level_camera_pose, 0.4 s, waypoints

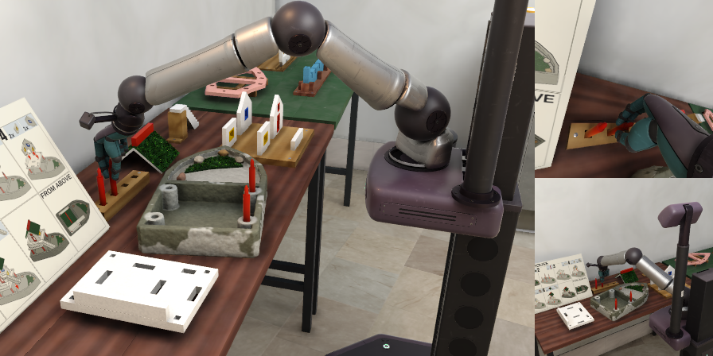R -347 552 1181, 0 100 0, -70 0 71, 7, tips 15 35 124, 24 56 125, 6 57 125, -10 40 59, -21 39 54. Camera 635, 0 43 90, 100 -1 0
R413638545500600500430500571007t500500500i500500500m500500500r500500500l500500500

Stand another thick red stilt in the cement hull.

R413631545500600500430500571000t501508497i499495498m500496498r500501499l500502498
